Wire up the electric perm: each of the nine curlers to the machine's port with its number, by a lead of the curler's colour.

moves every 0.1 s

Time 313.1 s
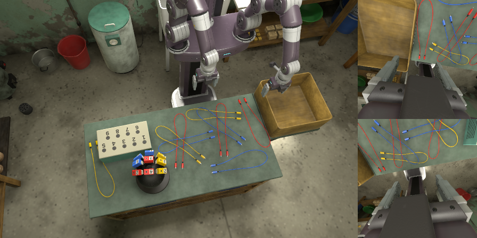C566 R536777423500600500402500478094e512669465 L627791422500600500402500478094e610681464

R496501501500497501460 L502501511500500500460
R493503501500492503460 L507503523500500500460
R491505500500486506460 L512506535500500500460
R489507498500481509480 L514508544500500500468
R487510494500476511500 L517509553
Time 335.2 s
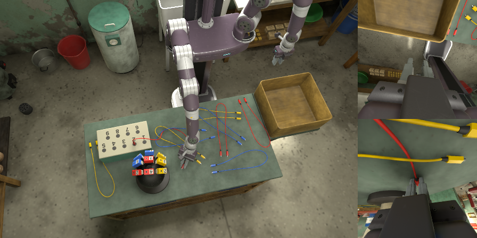C566 R512861340480586454592500460011e515755408 L645802479500600500402500479026e626678489

R498475504500500499500
R495461506499503498500
R492452507498508497500
R487443507497516494500
R483438507495523491500
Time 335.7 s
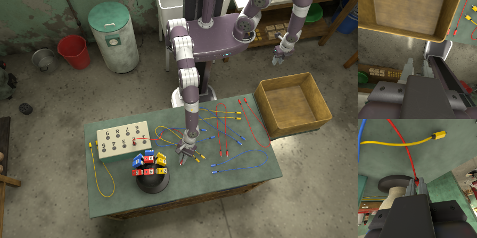C566 R509840342479586453586494450011e514734409 L645802479500600500402500479026e626678489

R480435507494528490500
R478437506494529489500
R476439504494530488500
R475442503493530488500
R474447502493529488500
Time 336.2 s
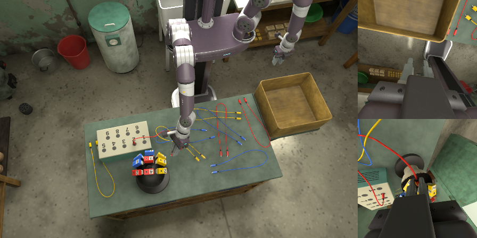C566 R497807343473585455546471416011e508707417 L645802479500600500402500479026e626678489

R474451500493529487500
R473453499493530486500
R473457498493529486500
R473461496493528487500
R472464496492529486500
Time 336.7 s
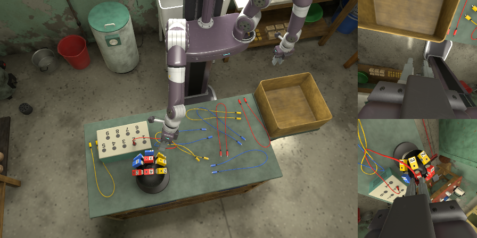C566 R483784342471587459489455412011e500695424 L645802479500600500402500479026e626678489

R472468495492529486500
R473471494492527486500
R473475493492527486500
R473478493492527485500
R473483492492527484500
